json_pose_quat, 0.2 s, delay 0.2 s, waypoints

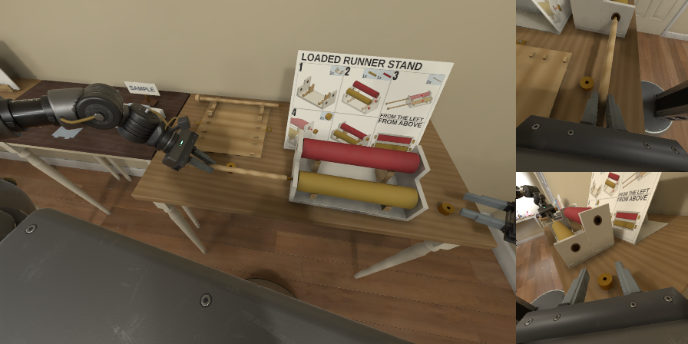R 515 -426 52, 34 89 -29, 93 -36 0, 48. L 423 271 51, 14 -70 -70, -99 -12 -7, 14. Base. Camera 119 23 525, 56 18 -81, 31 -95 0
{"right": {"position": [0.515, -0.426, 0.052], "rotation": [0.336, -0.662, -0.456, -0.490], "gripper": 0.048}, "left": {"position": [0.423, 0.271, 0.051], "rotation": [0.231, 0.681, -0.620, 0.314], "gripper": 0.014}, "base": [0.000, 0.000, 0.000]}

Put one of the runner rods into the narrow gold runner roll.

{"right": {"position": [0.516, -0.426, 0.052], "rotation": [0.338, -0.660, -0.459, -0.490]}, "left": {"position": [0.424, 0.261, 0.051], "rotation": [0.235, 0.682, -0.618, 0.312], "gripper": 0.000}}
